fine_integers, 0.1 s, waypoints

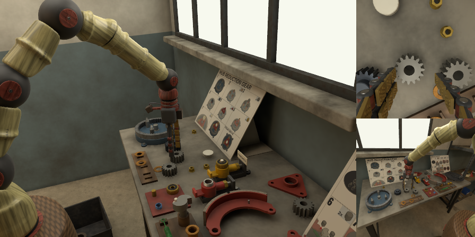R 640 12 866, -1 0 -100, -75 -66 1, 66. Camera 21 -829 1432, 57 73 -39, 76 -64 -8
64033,1162,86613,28592,-12880,-148,6580

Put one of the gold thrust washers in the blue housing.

62239,944,86850,28528,-13023,-187,6581
